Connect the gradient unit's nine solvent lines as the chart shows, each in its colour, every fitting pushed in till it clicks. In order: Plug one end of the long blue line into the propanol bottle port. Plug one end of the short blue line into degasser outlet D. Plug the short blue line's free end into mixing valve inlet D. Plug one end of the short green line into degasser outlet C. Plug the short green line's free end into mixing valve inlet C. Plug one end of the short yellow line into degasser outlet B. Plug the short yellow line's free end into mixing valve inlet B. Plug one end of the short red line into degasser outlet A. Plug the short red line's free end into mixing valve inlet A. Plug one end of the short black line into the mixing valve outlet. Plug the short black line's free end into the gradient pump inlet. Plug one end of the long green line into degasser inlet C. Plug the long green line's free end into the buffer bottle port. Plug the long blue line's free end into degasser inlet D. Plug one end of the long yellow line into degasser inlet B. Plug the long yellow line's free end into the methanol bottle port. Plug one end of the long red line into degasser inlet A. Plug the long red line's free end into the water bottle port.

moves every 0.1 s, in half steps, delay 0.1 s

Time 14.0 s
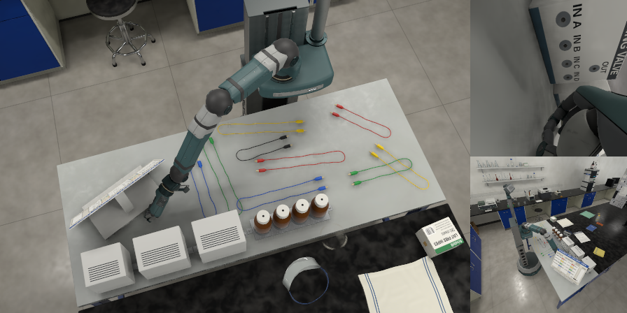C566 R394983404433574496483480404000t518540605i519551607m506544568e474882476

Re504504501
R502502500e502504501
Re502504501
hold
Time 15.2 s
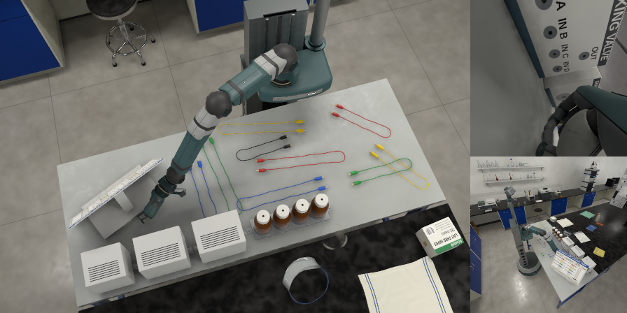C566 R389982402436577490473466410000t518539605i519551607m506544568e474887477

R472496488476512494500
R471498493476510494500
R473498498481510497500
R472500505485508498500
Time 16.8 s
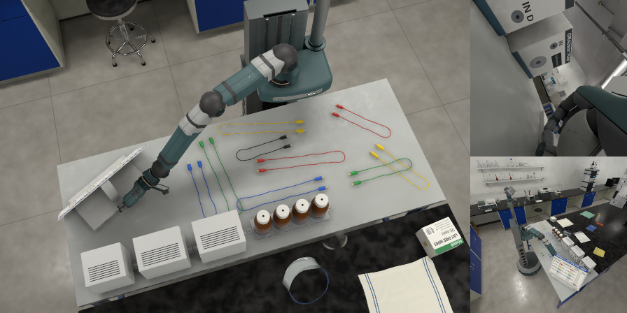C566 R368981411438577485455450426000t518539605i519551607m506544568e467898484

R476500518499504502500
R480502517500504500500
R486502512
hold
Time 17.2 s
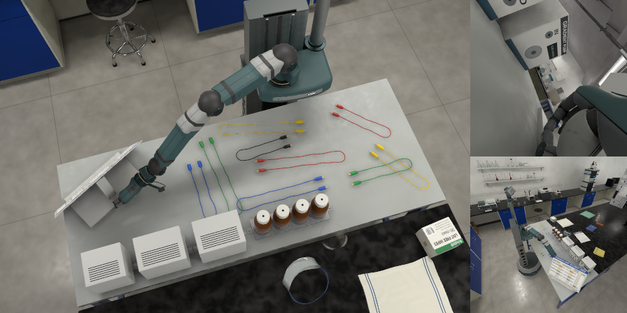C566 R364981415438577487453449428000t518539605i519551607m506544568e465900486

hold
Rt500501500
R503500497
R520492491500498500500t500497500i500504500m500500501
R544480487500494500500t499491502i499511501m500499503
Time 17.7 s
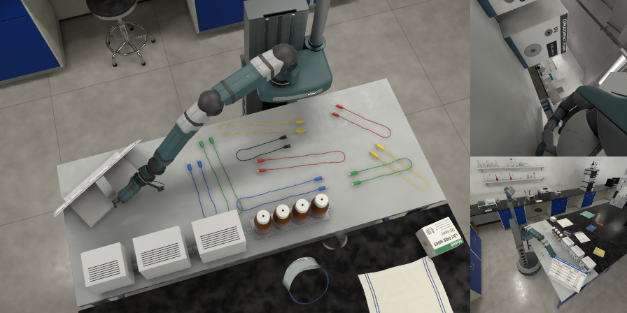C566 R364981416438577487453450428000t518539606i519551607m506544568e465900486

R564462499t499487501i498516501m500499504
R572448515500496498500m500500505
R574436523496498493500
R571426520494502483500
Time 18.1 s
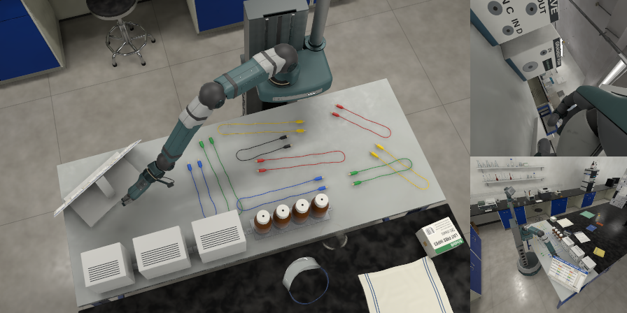C566 R379971417439578484454449427014t517526607i517567608m506543574e469878485

R559414506492504475500
R544404495489506472500
R529398485488508470500t500501500i500499500
R521394478490508469500
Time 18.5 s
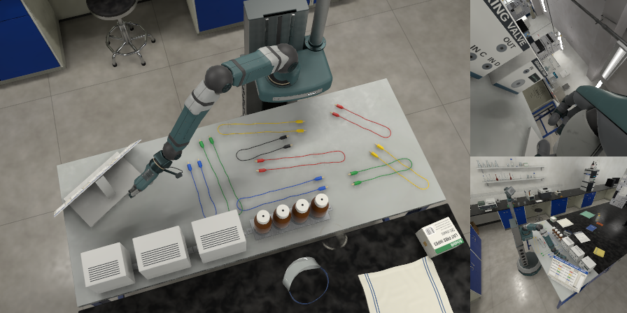C566 R388955418451585480444452432015t517526607i517568608m506543574e475862487

R514392474490510469500
R509394471490510469500
R503400468491510471500
R501410469494510475500
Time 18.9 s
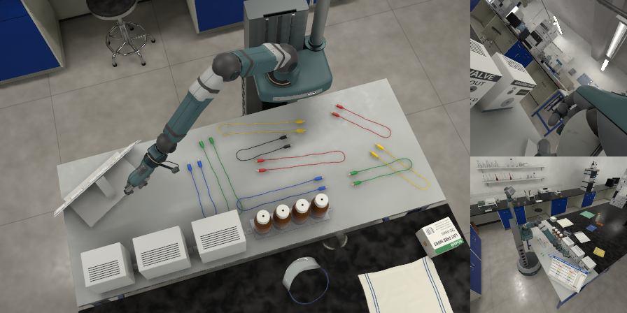C566 R392933412469592477430461440013t517527607i517567608m506543574e482849491

R502444481496506484500
R501480494
hold
R500500500
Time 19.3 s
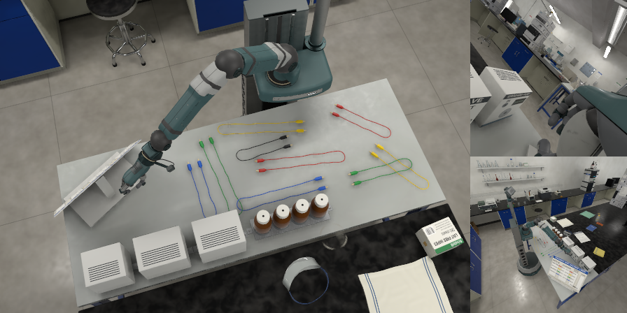C566 R392924409477594476425467443013t517527607i517567608m506543574e484846492

B500500501
B500500507
B500500519
R501500498 B500500534
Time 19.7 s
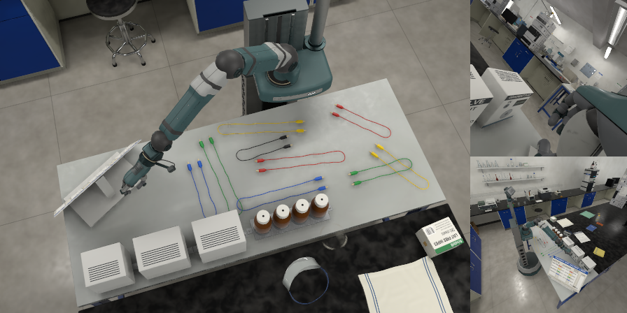C566 R395924406477594475426467441013t517527607i517567608m506543574e486846491

B500500547
B500500558
R500500500 B500500567
R502500500 B500500573
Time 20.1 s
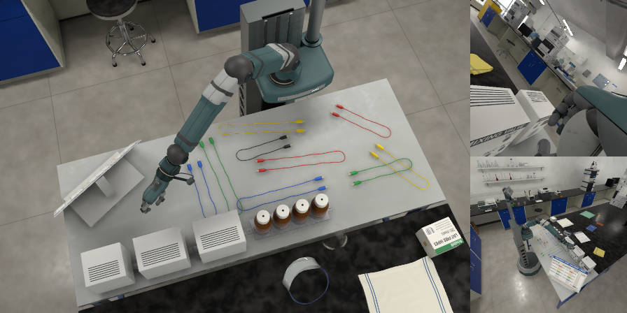C566 R420924385481594472436467430013t517527607i517567608m506543574e496846484

B500500577
B500500579
R500500500 B500500578
B500500573
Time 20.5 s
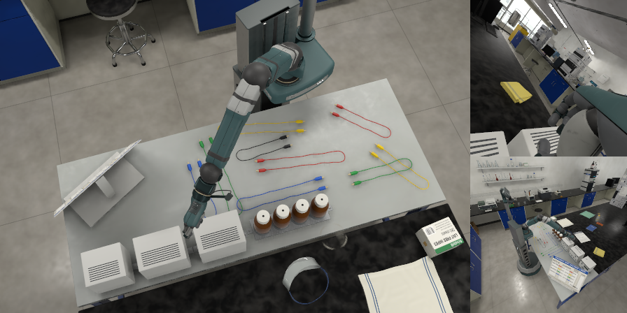C566 R455924366487594469451467419013t517527607i517567608m506543574e507846479

B500500566
B500500556
B500500545
R498500499 B500500533
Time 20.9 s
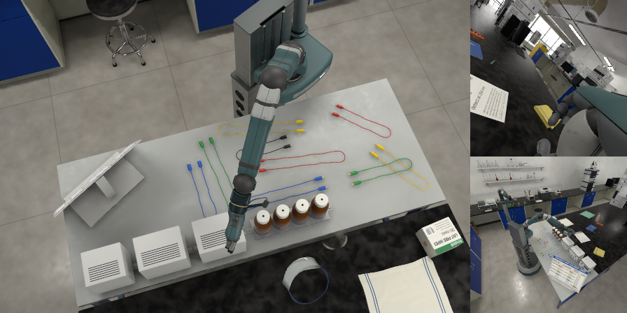C566 R492924355494594467468467411013t517527607i517567608m506543574e524846475

B500500519
R497500501 B499500508
B493500508
B484500518
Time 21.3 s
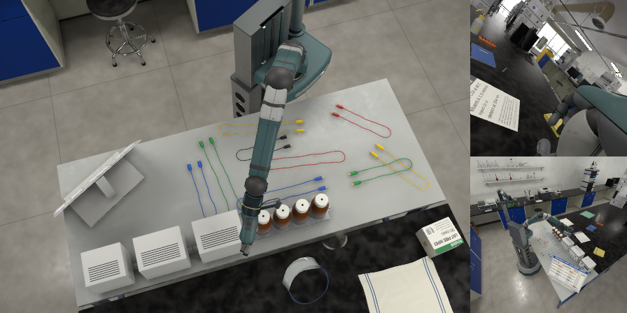C566 R498924354495594467471467410013t517527607i517567608m506543574e526846475

B473499531
R499496502 B464499542
R502498501 B457498551
B450497560
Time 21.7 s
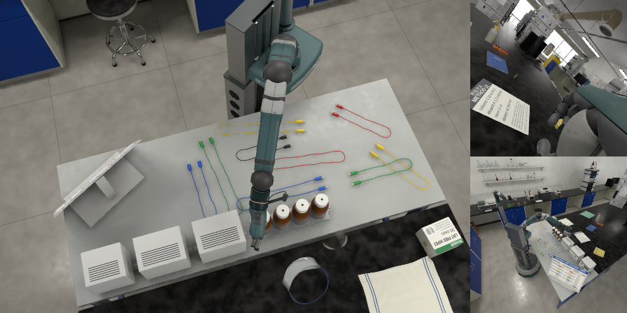C566 R511924360499594466482467407013t517527607i517567608m506543574e524846484

R502500501 B443496568
B438496572
R499498502 B435496576
B432495580
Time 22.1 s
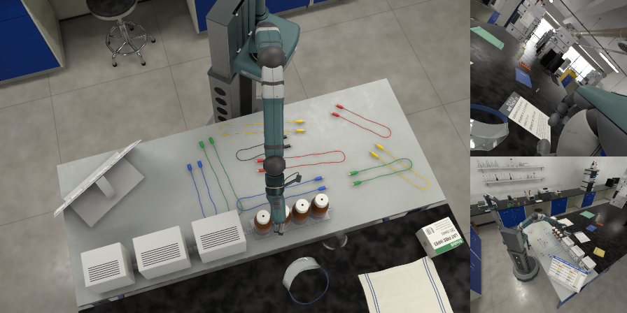C566 R528924373505594467499467406013t517527607i517567608m506543574e520846495

B430495583
B431495582
B433495580
B436495577
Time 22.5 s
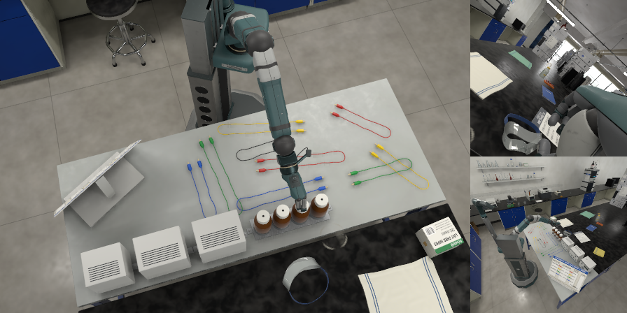C566 R550924398514594469524467409013t517527607i517567608m506543574e508846515

B440496570
B446496563
B452497556
R502502499 B460498546
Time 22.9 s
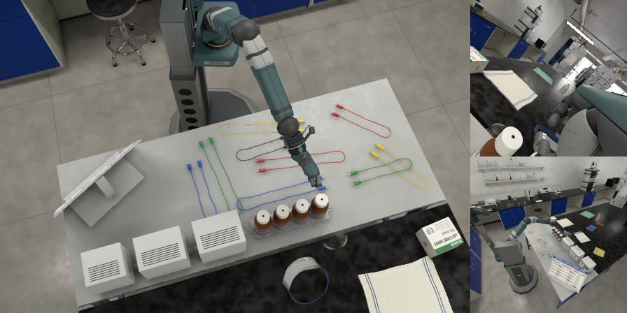C566 R561924419520594472541467415013t517527607i517567608m506543574e497846526

B468498536
R499500498 B477499527
R502500499 B487499515
R499500498
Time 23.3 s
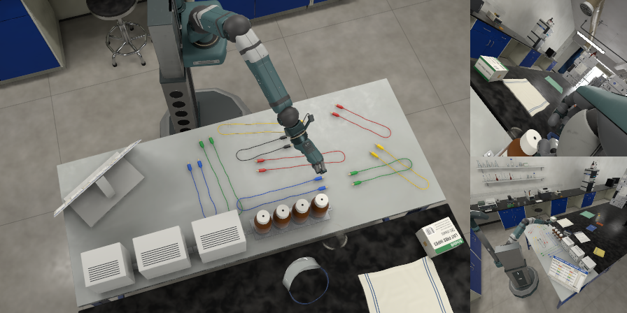C566 R563923428522594474548466419013t517527607i517567608m506543574e492846529

hold
hold
hold
hold
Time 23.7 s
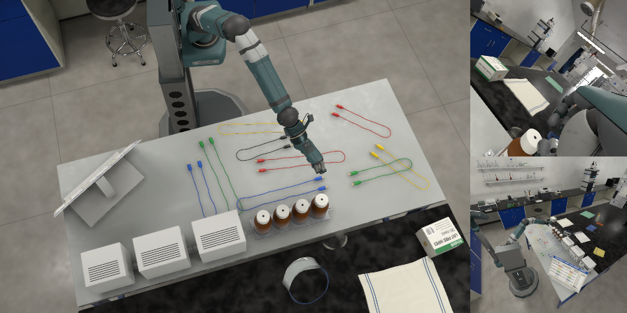C566 R563924428521594474548467419013t517527607i517567608m506543574e491846529

hold
hold
hold
hold
R509534512509504497500 B500500500
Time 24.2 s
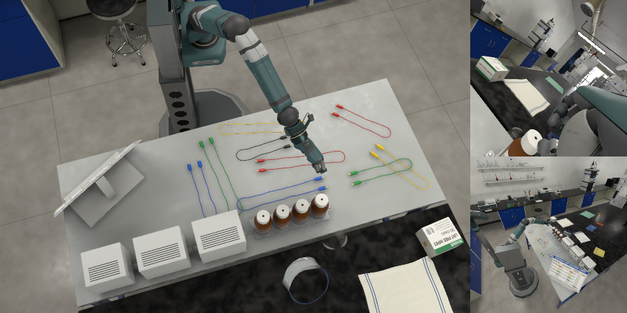C566 R563924428521594474548467419013t517527607i517567608m506543574e491846529

R518568525517508494500
R522590530523510492500
R522592530523510492500
R520594531523510492500
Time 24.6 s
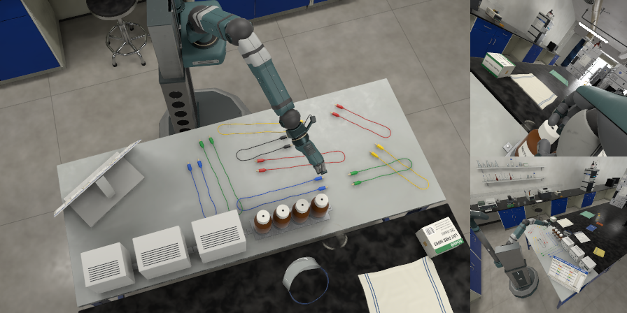C566 R567938433525596485542475413013t517527607i517567608m506543574e495852527

R520594531523512492500
R519596527523514494500
R517596523523514494500
R514596520521514494500
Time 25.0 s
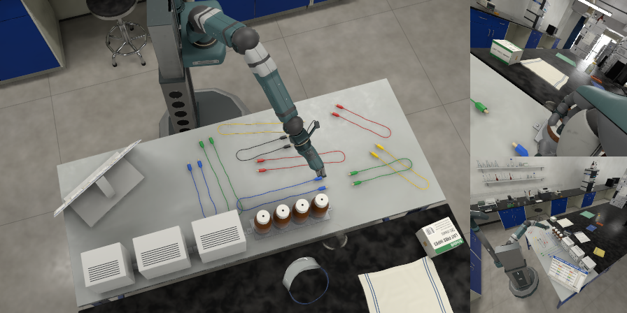C566 R570955439529596496534486407013t517527607i517567608m506543574e499859524

R510592515519514495500
R505580509514512497500
R501566504509508497500
R501538502
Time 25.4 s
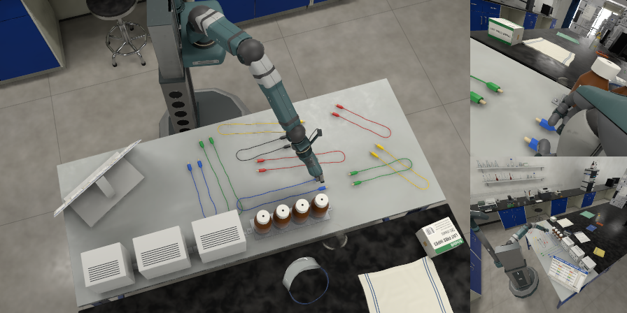C566 R573974442532594507525498403013t517527607i517567608m506543574e503871521

R500514500
R500500500500500500500
hold
hold
R497508497
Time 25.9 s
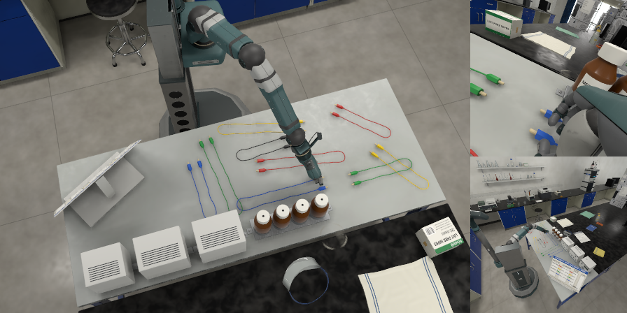C566 R573979443533594508523500403013t517527607i517567608m506543574e504875520

R493516494500502500500
R494526496
R497530499
R500530500
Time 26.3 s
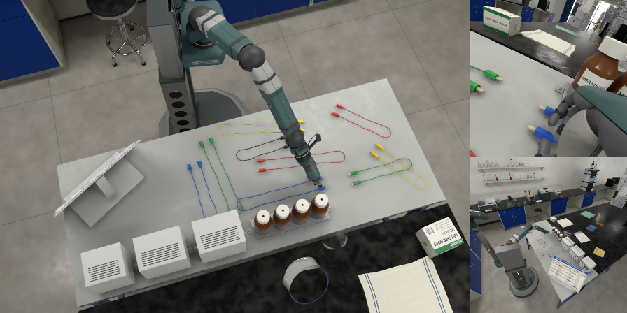C566 R572983442533594508522500403013t517527607i517567608m506543574e504878519

R500524500
R500512500
R498508501
Ri500501500
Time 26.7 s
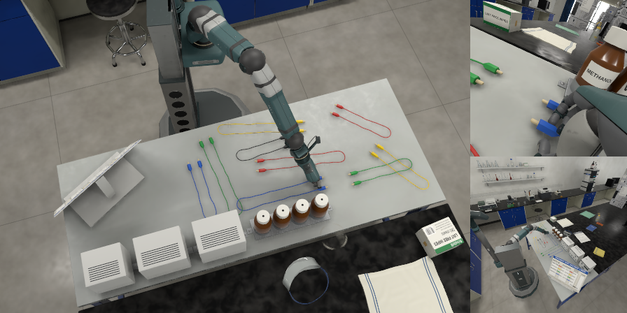C566 R572986442533594508522500403013t517527606i518567608m506543574e505880518

hold
Rt500504500i500495500
Rt500505500
hold
Ri501495500
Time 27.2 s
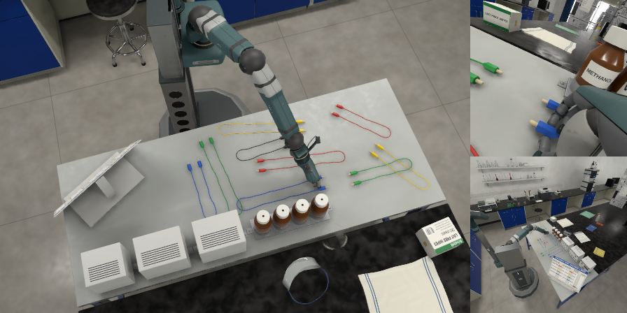C566 R572986442533594508522500403007t518531606i518562607m506543574e505880518

hold
Rt499502500i500495500
Rt500499500i500500499
Rt500501499i500498499m500500498
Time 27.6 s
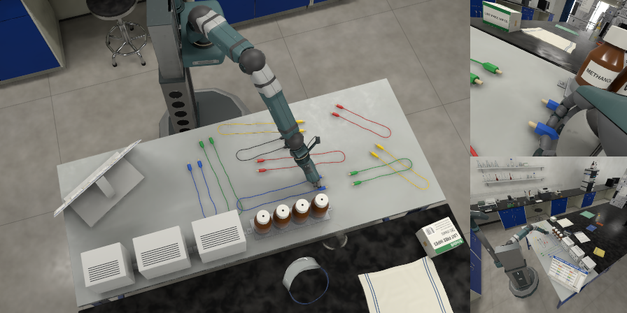C566 R572986442533594507522500403005t518532606i518559608m506543574e505880518

Rt500504498i501497498m500500497
Rm500500497
Rt500504499i501495499m500500497
Rt500504499m500500497
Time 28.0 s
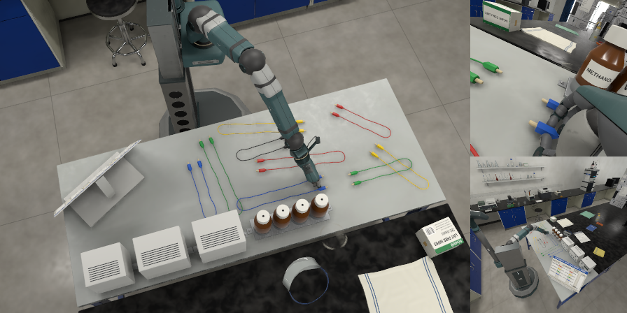C566 R572986442533594508522500403003t518533605i519559607m507543571e505880518

Rm500500497
hold
Rm500500497
Rt500506497i501493497m500500497
R501496502t501512494i502487494
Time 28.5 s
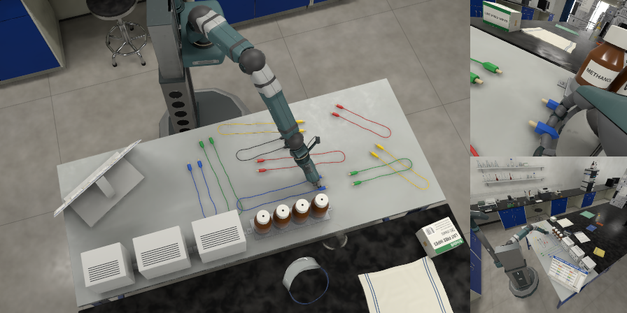C566 R572986442533594508522500403003t518534606i519559607m507543567e505880518

R501484502500500500500t502519489i504482489m500501498
R500466500t502517490i503484490m500501498
R497452499t501515492i502487493m500501498
R490436497497502497500t501510496i502491496m500501497
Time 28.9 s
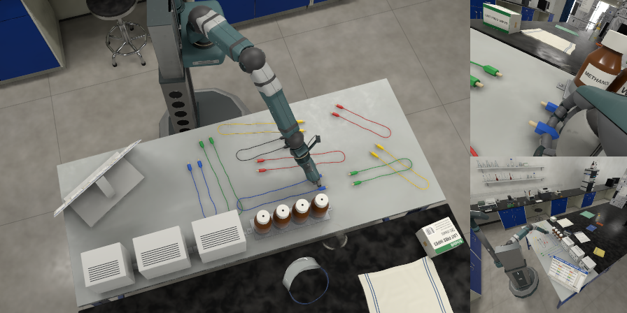C566 R572983442533594507522500403002t518534605i519557607m507544564e504878519

R481422494493502494500t501509496m500501498
R469406492491504493500i499491496
R462396490491506493500t502510495i500490495
R460392489491506493500m500500501
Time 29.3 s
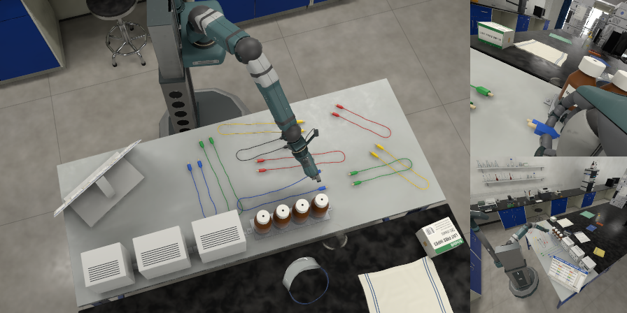C566 R568967441537593503520495402003t517534606i520557607m507545562e500865521

R457394488489506493500t502513493i502488494
R455394489489506493500t502515492i503487493
R453394488489508493500t502517490i502485491
R452394486489508493500t503519489i502483490
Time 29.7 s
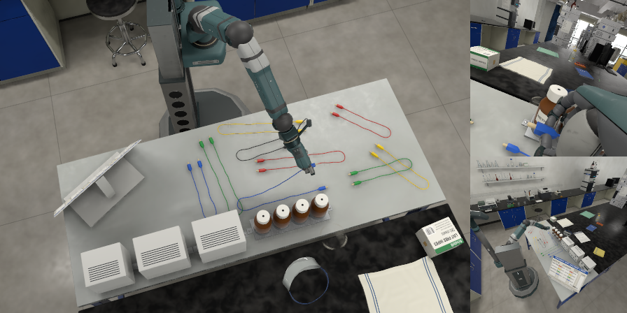C566 R560945438542591493515486402002t518534606i520557607m507545563e492849527

R452396486489508493500t503520487i504482488
R452396486490508495500t503519489i503483490
R453396488490508495500t503515491i503486492m500500499
R452396486489508493500t502512494i502490495
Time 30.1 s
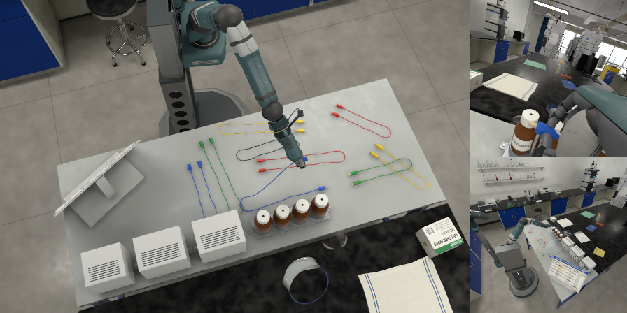C566 R549920434546587483508477403002t518534606i519557607m507545563e481834536

R452396486489508493500t502509495i501492496
R450396485487508494500
R450396486488508496500
R450398486490508495500
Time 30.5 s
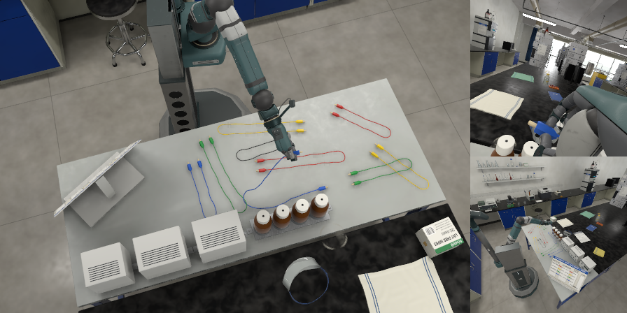C566 R539898431548583472501468405003t519534606i519557608m507545562e474826545

R450396485489508493500
R450396485487508494500
R450396485488508496500
R450398485488508496500
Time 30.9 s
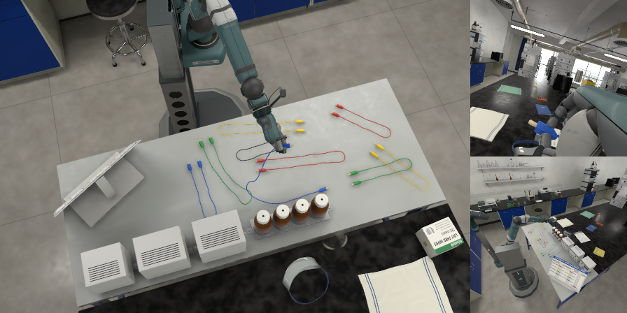C566 R529876428550578463494460408003t519534606i518557608m507545562e468821552

R448398485488508496500
R448398485487508494500
R448398487487510494500
R450398485488508496500
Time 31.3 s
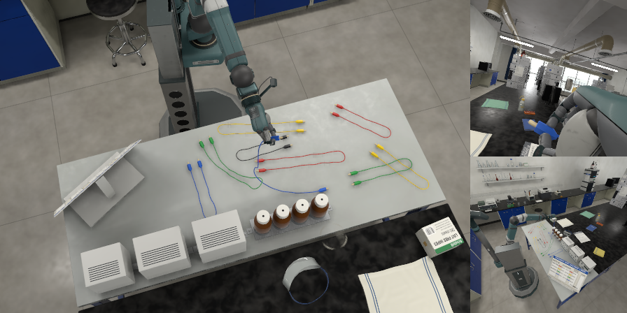C566 R519857425549574454488454412003t519534606i518557608m507545562e465819556

R450398485486508497500
R450396485486508497500
R448396485486510497500
R448398485488510496500
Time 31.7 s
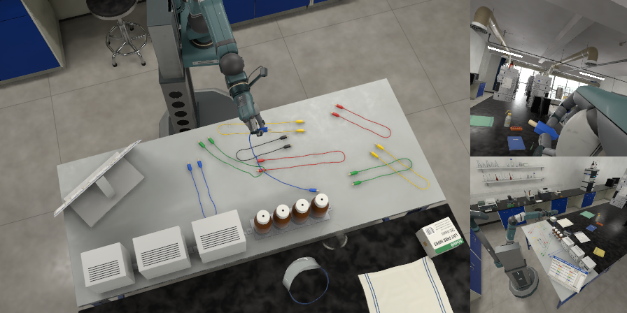C566 R509835422548568444481446418003t519534606i518557608m507545562e462818559

R447400483486510497500
R449400483486510497500
R448398485486510497500t501511494i502490495m500500501
R448398485487510499500t501509495i502491496
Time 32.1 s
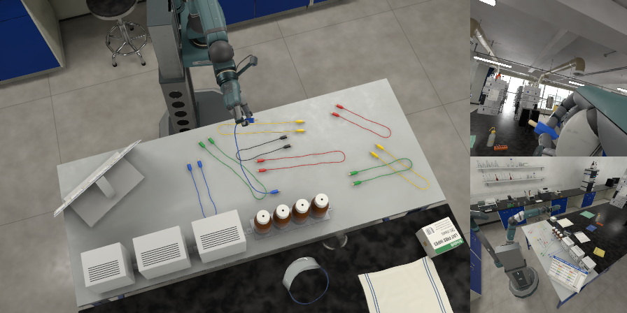C566 R499814418546561435474440425003t519534606i518557608m507545562e460818558

R448398485487508499500
R452408486487508499500
R459422487489508498500
R474454493493504498500t500512494i501489494
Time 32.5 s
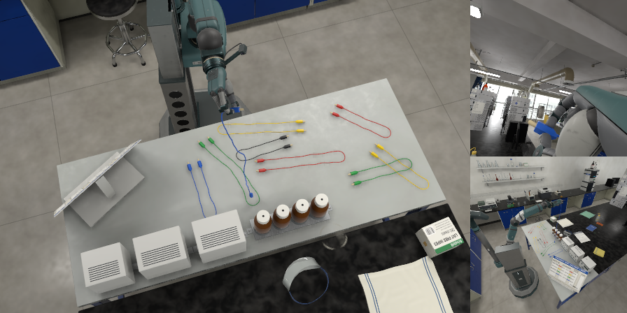C566 R488793415543554428469434432003t519534606i519558608m507545563e459820552

R490482497t501509495i501491495
R498496501
hold
hold
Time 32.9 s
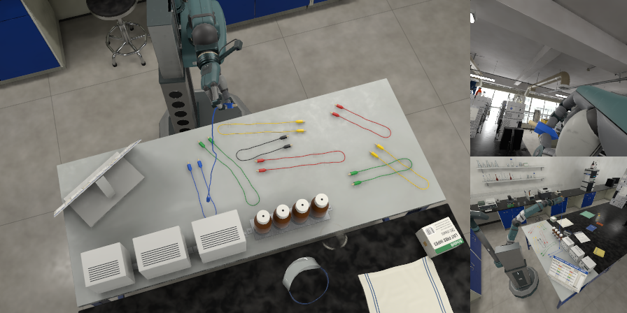C566 R485787414542552425467432434003t519534606i519557608m507545563e459821549

hold
hold
R500500500
hold
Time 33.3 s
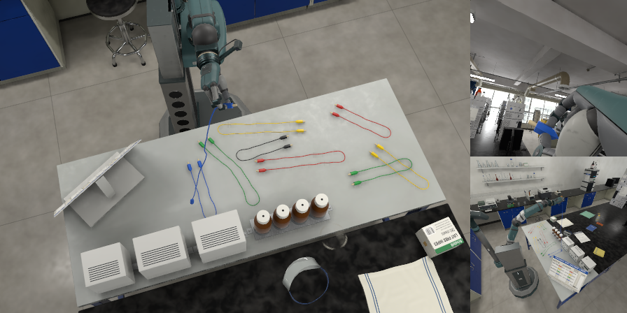C566 R485787414542552425467432435003t519534606i519557608m507545563e459821550

hold
hold
hold
hold
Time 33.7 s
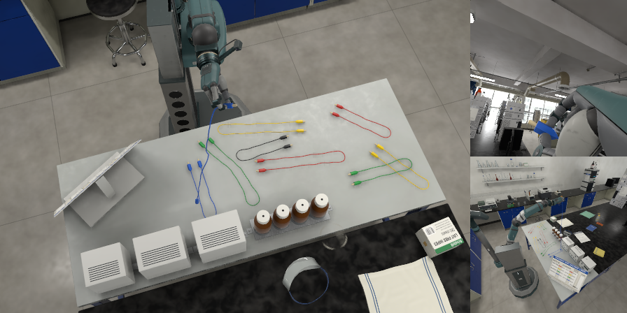C566 R485787414542552425467432435003t519534606i519557608m507545563e459821550

hold
hold
hold
hold
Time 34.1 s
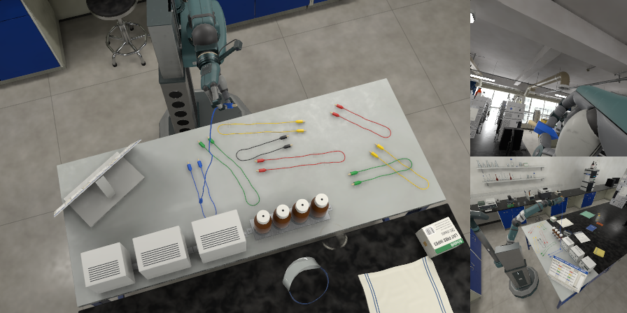C566 R485787414542552425467432435003t519534606i519557608m507545563e459821550

hold
hold
hold
hold
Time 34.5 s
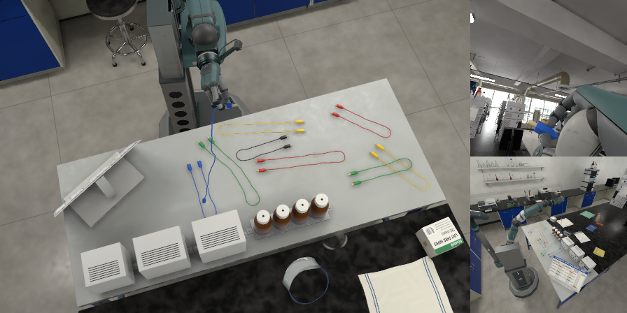C566 R485787414542552425467432435003t519534606i519557608m507545563e459821550

hold
hold
hold
hold
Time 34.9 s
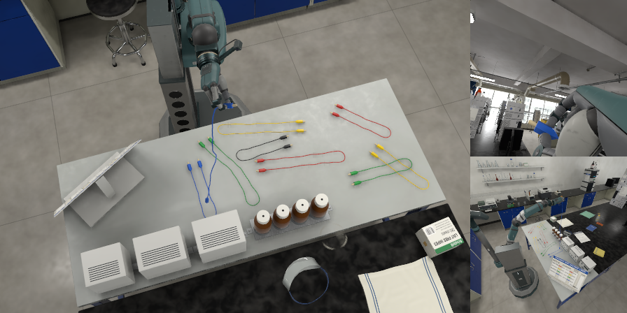C566 R485787414542552425467432435003t519534606i519557608m507545563e459821550

hold
hold
hold
hold
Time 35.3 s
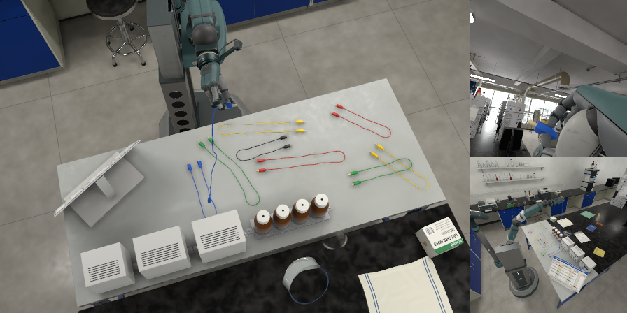C566 R485787414542552425467432435003t519534606i519557608m507545563e459821550

hold
hold
hold
hold
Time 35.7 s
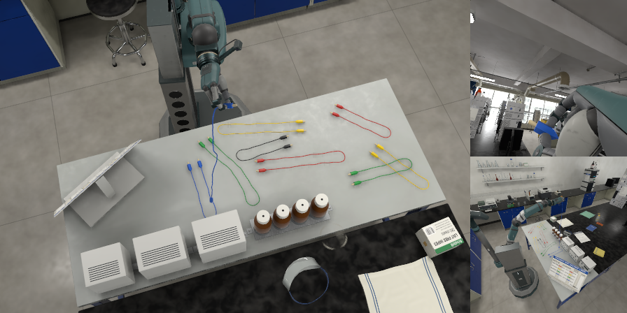C566 R485787414542552425467432435003t519534606i519557608m507545563e459821550

hold
hold
hold
hold
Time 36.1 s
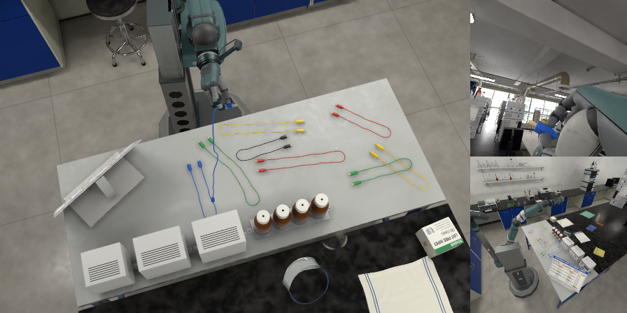C566 R485787414542552425467432435003t519534606i519557608m507545563e459821550

hold
hold
hold
hold
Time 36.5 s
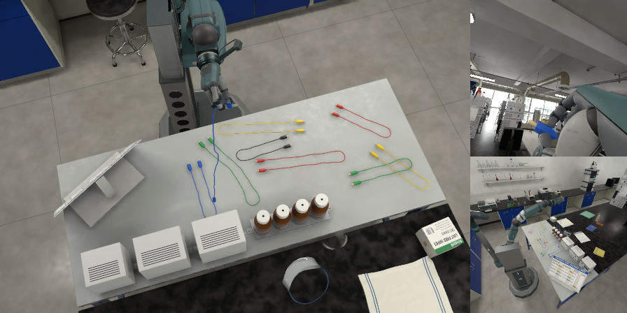C566 R485787414542552425467432435003t519534606i519557608m507545563e459821550

hold
hold
hold
hold
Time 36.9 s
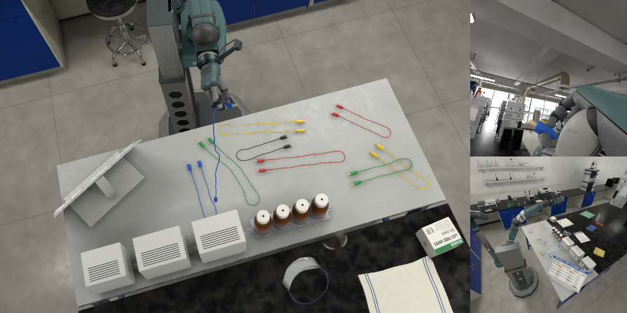C566 R485787414542552425467432435003t519534606i519557608m507545563e459821550

hold
hold
hold
hold
